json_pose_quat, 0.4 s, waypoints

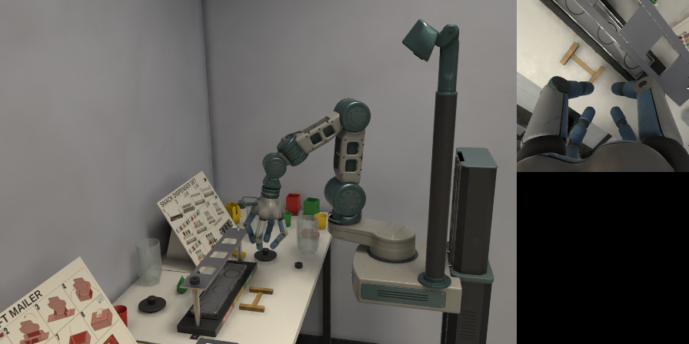R 468 58 175, 16 5 -99, -5 -100 -6, 48, tips 0 -34 157, 33 0 157, 0 33 157, -34 0 157. Base. Camera 28 1516 851, 28 -92 -28, -96 -28 -4
{"arm": {"position": [0.468, 0.058, 0.175], "rotation": [0.028, -0.996, 0.025, -0.079], "gripper": 0.048, "thumb": [0.000, -0.034, 0.157], "index": [0.033, 0.000, 0.157], "middle": [0.000, 0.033, 0.157], "ring": [-0.034, 0.000, 0.157]}, "base": [0.000, 0.000, 0.000]}

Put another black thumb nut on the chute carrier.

{"arm": {"position": [0.429, -0.030, 0.136], "rotation": [-0.003, -0.975, -0.206, -0.080]}}
